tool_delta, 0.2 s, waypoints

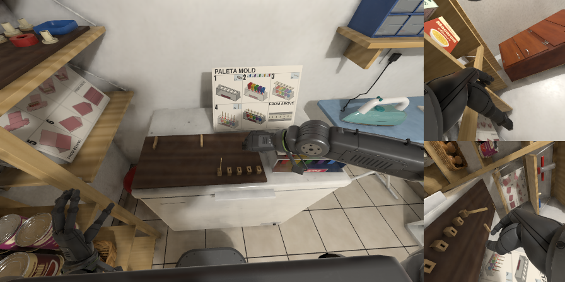R 130 429 317, -10 88 47, -99 -14 5, 6, tips 13 26 104, 13 53 106, 5 36 62, -8 34 55, -18 33 50. L -280 372 121, 10 -6 99, 30 95 2, 81, tips 13 10 103, 18 -89 104, 3 -90 105, -11 -90 102, -24 -88 86. Base. Head -3 50. Camera 586, 0 77 64, 100 0 0

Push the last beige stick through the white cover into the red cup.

R519563502501500501500t501499500i500500500m500500500l500500500 L500500500t500500500i500500500m500500500r500500500 B500500500 E501500
